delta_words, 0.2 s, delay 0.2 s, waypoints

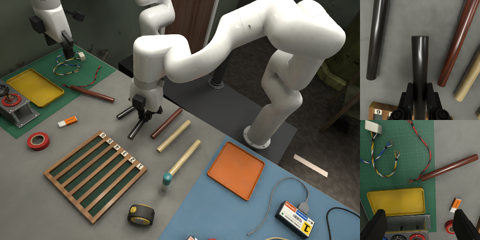R -336 516 671, 0 100 0, 78 0 -62, 89. L -32 618 503, -1 100 0, 92 1 -39, 19. Camera 705, 11 78 62, 99 -14 0

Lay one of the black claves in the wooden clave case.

R right 0 L left 20 near 100 cw 3 close 10
